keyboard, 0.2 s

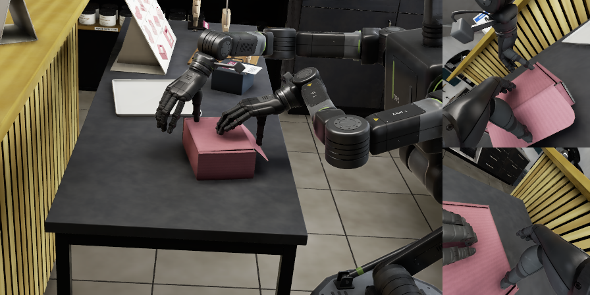R -47 723 1641, -9 100 -1, -60 -7 -79, 96, tips 14 -12 123, 21 104 125, 4 106 126, -12 107 122, -28 103 103. L 102 741 1632, -36 93 -8, 91 37 20, 96, tips 14 14 122, 21 -105 125, 4 -106 125, -12 -107 122, -28 -103 103. Base. Camera 1614, 3 43 90, 100 -7 0

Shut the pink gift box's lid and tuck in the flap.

L> d1 r1 l1
